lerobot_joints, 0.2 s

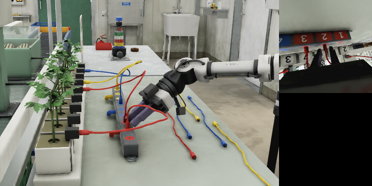R joints -60 84 100 104 150 55 107, 905 79 68, 81 9 -58, -11 99 0, 25. Torso joints 675. Base. Camera 1233 958 432, -35 -89 -29, -93 36 2
{"j1.pos": -59.6, "j2.pos": 84.3, "j3.pos": 100.0, "j4.pos": 104.4, "j5.pos": 150.4, "j6.pos": 54.6, "j7.pos": 106.8, "grip.pos": 23, "t1.pos": 675.2, "forward.pos": 0.0, "left.pos": 0.0, "turn_left.pos": 0.0}

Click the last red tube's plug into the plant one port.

{"j1.pos": -61.5, "j2.pos": 87.8, "j3.pos": 97.7, "j4.pos": 108.9, "j5.pos": 146.6, "j6.pos": 57.1, "j7.pos": 106.9, "grip.pos": 23, "t1.pos": 675.3, "forward.pos": -0.1, "left.pos": 0.0, "turn_left.pos": 0.0}
